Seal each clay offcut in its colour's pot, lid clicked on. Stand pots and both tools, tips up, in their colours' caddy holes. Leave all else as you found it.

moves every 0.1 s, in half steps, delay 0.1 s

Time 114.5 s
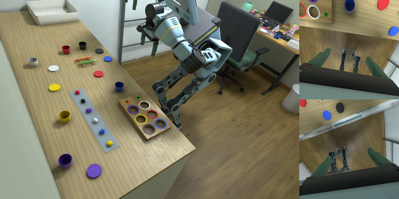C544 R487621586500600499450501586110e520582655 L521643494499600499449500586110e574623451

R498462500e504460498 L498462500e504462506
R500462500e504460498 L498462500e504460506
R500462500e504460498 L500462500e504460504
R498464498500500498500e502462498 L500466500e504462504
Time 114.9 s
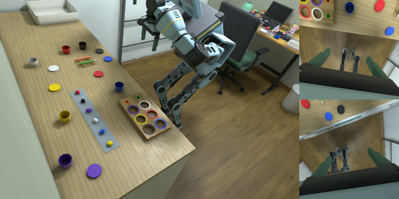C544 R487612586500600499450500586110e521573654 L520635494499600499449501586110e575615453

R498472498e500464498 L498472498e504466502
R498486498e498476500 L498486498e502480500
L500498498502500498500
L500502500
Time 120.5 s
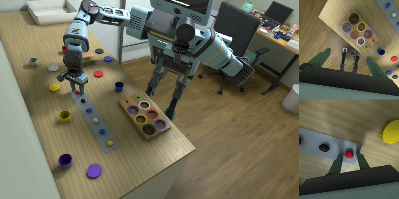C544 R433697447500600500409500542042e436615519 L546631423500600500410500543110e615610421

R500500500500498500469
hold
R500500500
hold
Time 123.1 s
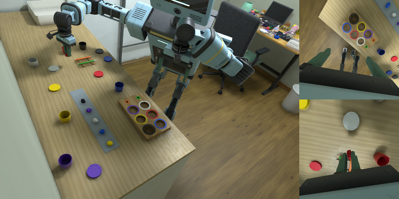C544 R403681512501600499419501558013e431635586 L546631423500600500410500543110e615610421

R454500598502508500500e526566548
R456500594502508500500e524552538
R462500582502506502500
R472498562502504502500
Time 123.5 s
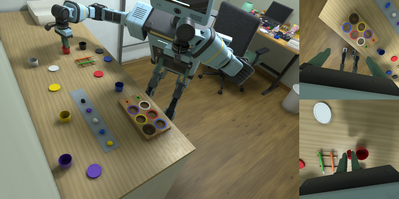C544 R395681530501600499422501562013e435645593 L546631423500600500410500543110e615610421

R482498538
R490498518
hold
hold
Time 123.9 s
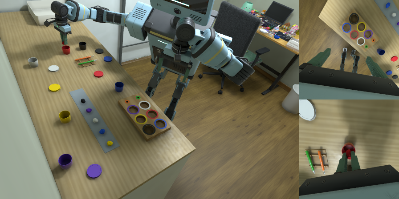C544 R390681540500600500423500563013e437649596 L546631423500600500410500543110e615610421

hold
R504514500
R508528500
R506536500
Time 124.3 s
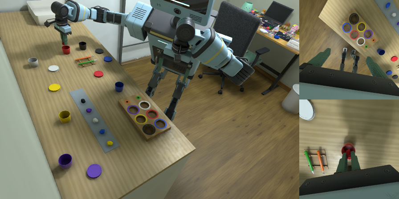C544 R391683540500600500423500564013e437650596 L546631423500600500410500543110e615610421

R504536500
R502532500
R500522500500500500510
R500512500500500500508
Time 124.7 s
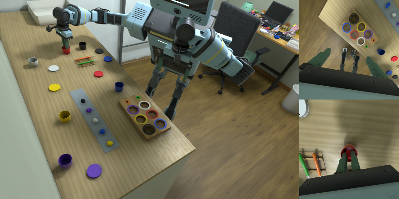C544 R392690540500600500423500563012e439652598 L546631423500600500410500543110e615610421

hold
hold
R498504500500500500494
hold
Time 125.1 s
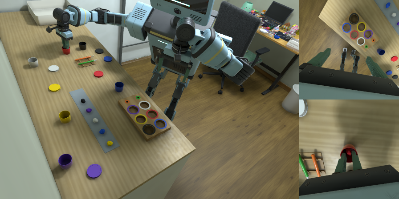C544 R392691540500600500423500563013e439653598 L546631423500600500410500543110e615610421

R500500500
hold
hold
hold
R500480500500500500503
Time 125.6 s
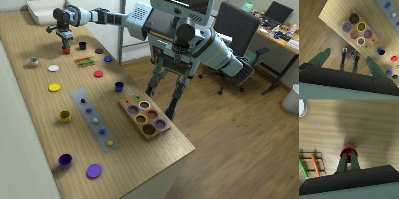C544 R392691540500600500423500563012e439653598 L546631423500600500410500543110e615610421

R506462496
R532458476
R558466454
R574478442
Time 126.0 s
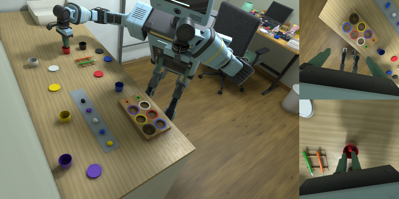C544 R394685538500600500423500563015e438652597 L546631423500600500410500543110e615610421

R580490440500500500540
R582498438500500498540
R584498436498500498540
R584500436498500500529
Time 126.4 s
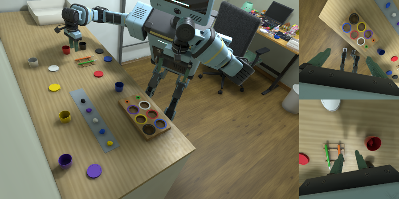C544 R413682523500600500423500563051e435647593 L546631423500600500410500543110e615610421

R584500436
R584500436
R584502436
R584504436
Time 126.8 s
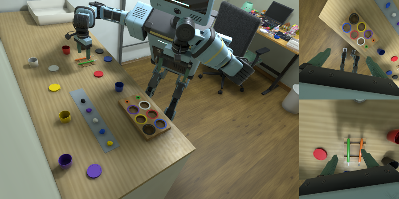C544 R432681510499600500423499563072e430633584 L546631423500600500410500543110e615610421

R584508436e484414426
R576514440e490428420
R568522448
R544524466
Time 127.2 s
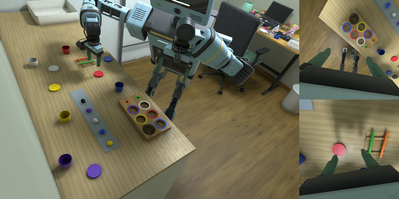C544 R447683498499600500423499563072e428619572 L546631423500600500410500543110e615610421

R522524484
R508514494
hold
hold
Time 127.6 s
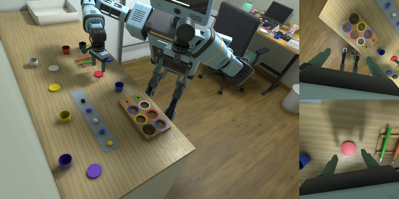C544 R453687494500600500423500564072e428614564 L546631423500600500410500543110e615610421

hold
R500514500
R500528500
R500540500
R500544500
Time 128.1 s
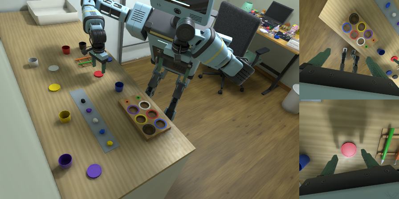C544 R453690493500600500423500564072e427615563 L546631423500600500410500543110e615610421

R502536500
R500522498
R500510500
R500504500
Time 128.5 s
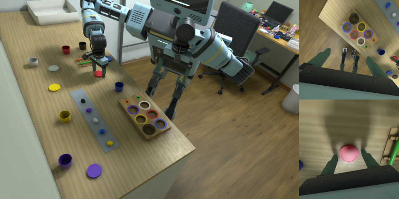C544 R453698493500600500423500564072e427616561 L546631423500600500410500543110e615610421

hold
R500500500500500500472
hold
hold
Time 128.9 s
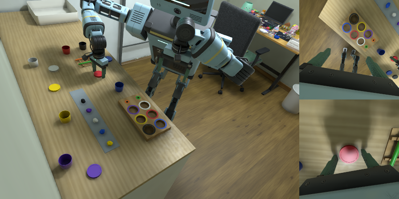C544 R453698493500600500423500564060e427616560 L546631423500600500410500543110e615610421

hold
hold
hold
R500480500
R496456504
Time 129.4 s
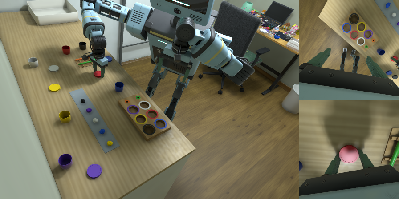C544 R453698493500600500423500564056e427616561 L546631423500600500410500543110e615610421

R480434514
R462426528
R440438542
R422456554
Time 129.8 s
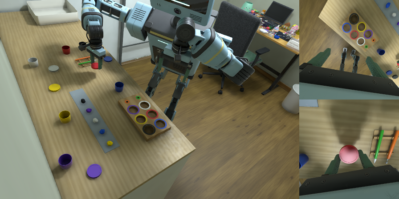C544 R447684497500600499423501563056e428617569 L546631423500600500410500543110e615610421

R414478560
R410492562
R408498562
R410500562e518558536
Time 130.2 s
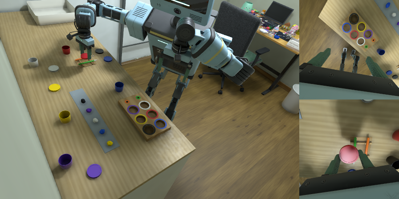C544 R429679510501600499423501563056e430633585 L546631423500600500410500543110e615610421

R410502562e518546530
R408502564
R408500562
R410502562
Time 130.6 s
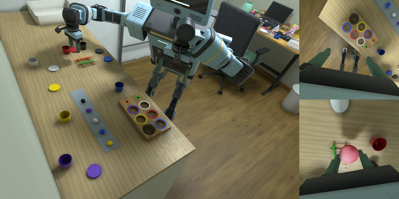C544 R410679523500600499423501563056e434645592 L546631423500600500410500543110e615610421

R414500558
R422500552502502500500
R442500538
R464500524
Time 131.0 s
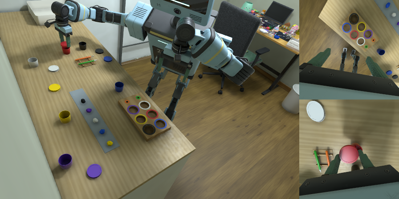C544 R391679535501600499423501564056e436648594 L546631423500600500410500543110e615610421

R482500512
hold
hold
hold
R506516508
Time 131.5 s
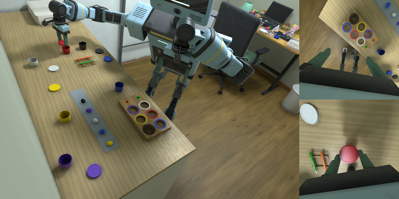C544 R389680537500600500423500564056e436648594 L546631423500600500410500543110e615610421

R514532516
R514540516
R510538512e514512518
R504532506e510500516
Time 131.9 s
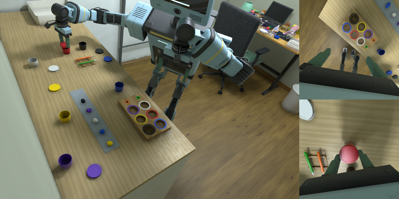C544 R392686540500600500423500564056e439653597 L546631423500600500410500543110e615610421

R502528502e506494512
R500526500
R500524500
hold
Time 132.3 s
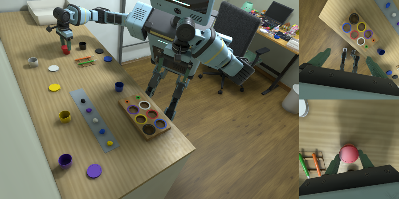C544 R392690540500600500423500564056e439651598 L547631423500600500410500543110e615610421

R502522504
hold
hold
R500500504
R502476502
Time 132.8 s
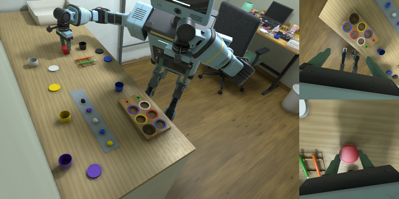C544 R392690540499600499423500564056e439652598 L547631423500600500410500543110e615610421

R508438496500496500500
R522410488500494500500e488468492
R542414472500494500500e486462490
R562432458500492500500
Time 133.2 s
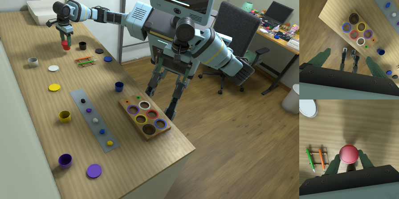C544 R394679539500600499422500562056e438649597 L546631423500600500410500543110e615610421

R576456448500490500500
R586474442500490498500
R590490440500492498500
R590496438500490500500
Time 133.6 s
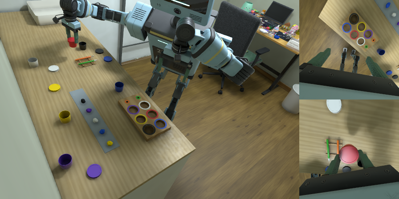C544 R410668529500600500418500557056e435644594 L546631423500600500410500543110e615610421

R590500438500490498500
R592502438500490498500
R592502438498490498500
R590502438498490498500
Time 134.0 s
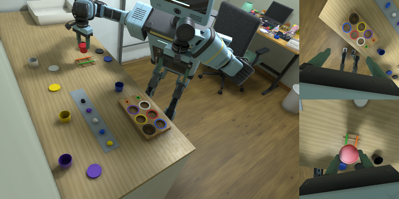C544 R429667515499600500414499551056e432636588 L546631423500600500410500543110e615610421

R590500438500490498500
R590500438500490500500
R592500438498490500500
R592500436498490498500e500430410
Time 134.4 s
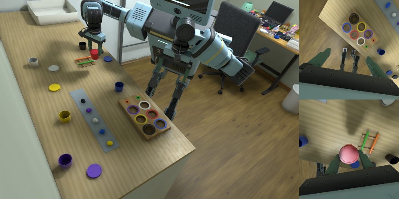C544 R449667502499600501410499544056e428620575 L546631423500600500410500543110e615610421

R590502438498490498500
R592502436498490498500
R592500436498490498500
R592500438498492498500e530454392
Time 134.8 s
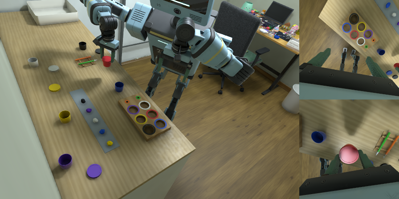C544 R469668489499600500407499537056e430605555 L546631423500600500410500543110e615610421

R586500442498492498500e530472398
R576500446498494498500e532480410
R556500460498496498500
R534500476
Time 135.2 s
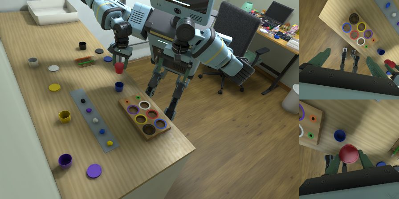C544 R487667477500600500405500532056e437597533 L546631423500600500410500543110e615610421

R516498488
R504500496500500500500
hold
hold
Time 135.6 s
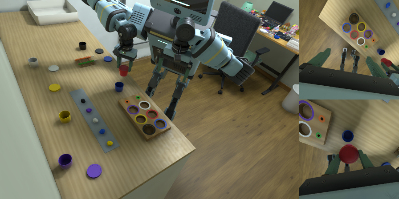C544 R491667474500600500405500531056e439595528 L546631423500600500410500543110e615610421

hold
B501500501
B501500504
R500500498 B502501507
B503501509
B505501511
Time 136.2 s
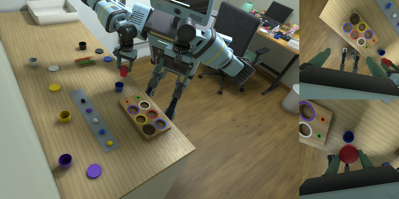C544 R492667472500600500405500530056e440595526 L547631422500600500409500542110e616610421

B505501513
B506501515
B506501516
B506501516
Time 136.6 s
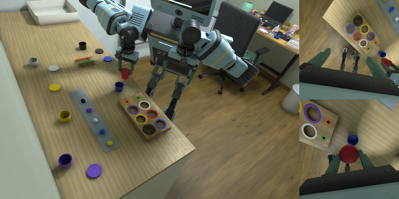C544 R494667467500600500404500526056e440595519 L552631419500600500408500538110e620610420

B506501516
B506501516
B506501516
B506501515
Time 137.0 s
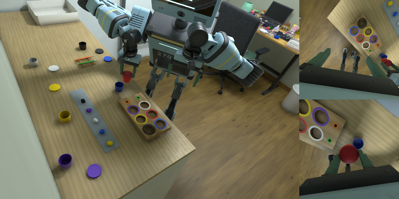C544 R498667460500600500402500522056e441595509 L557631416500600500406500534110e626610420

B505501514
B504501511
B503501509
B502501507
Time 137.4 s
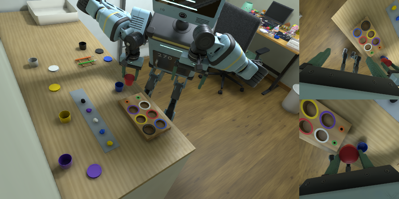C544 R501667455500600500402500517056e442595502 L562631413500600500405500530110e630610420

hold
B501500502
B501500502
B502500504
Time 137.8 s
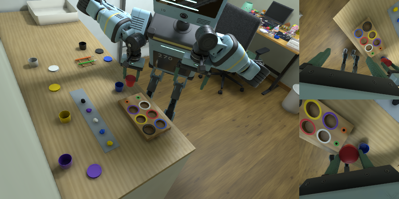C544 R502667453500600500401500516056e442595499 L564631412500600500404500528110e632610420

B503501506
B503501509
B504501512
B505501514
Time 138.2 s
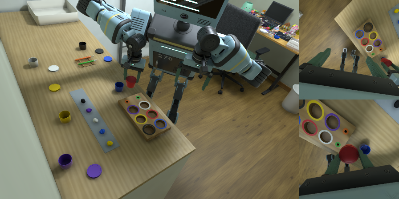C544 R504667451500600500401500514056e443595494 L567631411500600500404500526110e635610420

B506501515
B506501515
B506501516
B506501517
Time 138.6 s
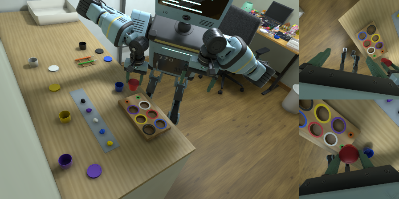C544 R507667446500600500400500510056e445595488 L571631408500600500403500522110e639610421

B506501517
B506501515
B506501514
B505501513
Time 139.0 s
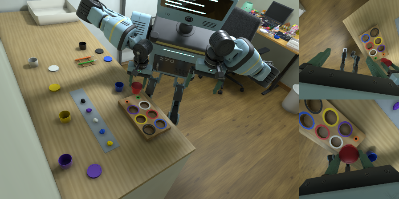C544 R512667439500600500400500504056e447595477 L578631406500600500401500517110e645610422

B504501511
B503501509
B502501507
hold
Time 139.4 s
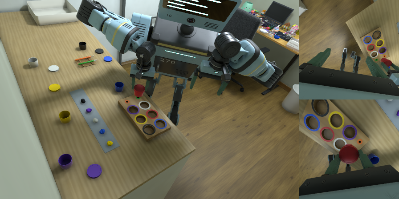C544 R515667436500600500400500502056e449595473 L582631404500600500401500514110e648610422

B501500501
B501500502
B502500504
B503500507
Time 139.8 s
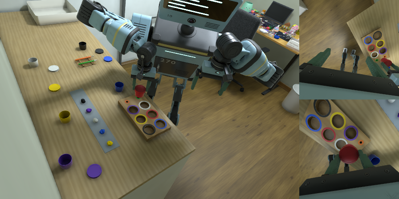C544 R515667435500600500400500501056e449595471 L583631404500600500401500513110e649610422

B503501510
B504501512
B505501513
B506501515
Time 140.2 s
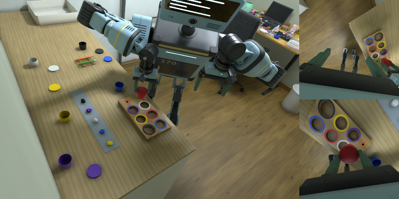C544 R518667432500600500400500498056e451595466 L586631403500600500401500511110e652610423

B506501516
B506501517
B506502517
B506502516
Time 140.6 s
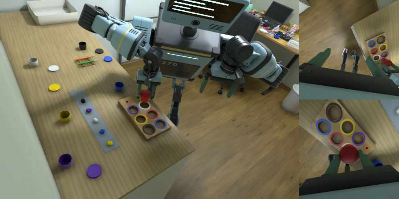C544 R524667426500600500400500492056e455595456 L593631401500600500400500505110e659610425

B506501515
B506501514
B505501513
B504501511
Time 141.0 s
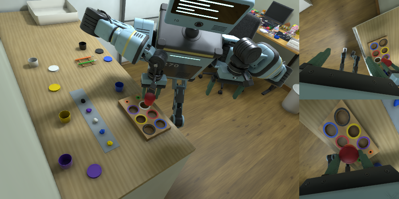C544 R528667422500600500401500488056e458595450 L599631399500600500400500501110e662610426

B503500508
B502500506
hold
B501501502
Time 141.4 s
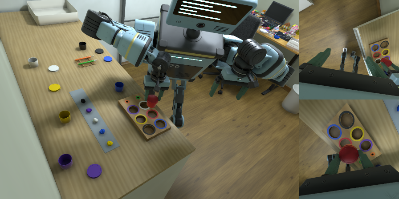C544 R531667420500600500401500486056e460595445 L602631399500600500400500498110e665610427

B502501505
B504501510
B504501512
B504500511
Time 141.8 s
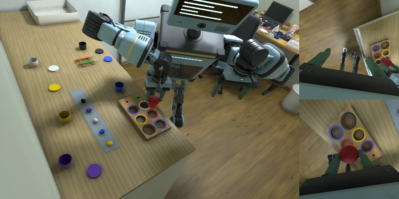C544 R533667418500600500401500484056e462595443 L605631399500600500400500497110e667610428

hold
hold
hold
hold
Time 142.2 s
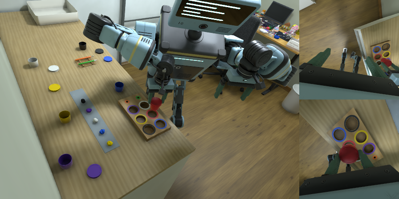C544 R535667416500600500402500482056e463595439 L607631398500600500400500495110e669610428

hold
hold
hold
R500518504
R500538508
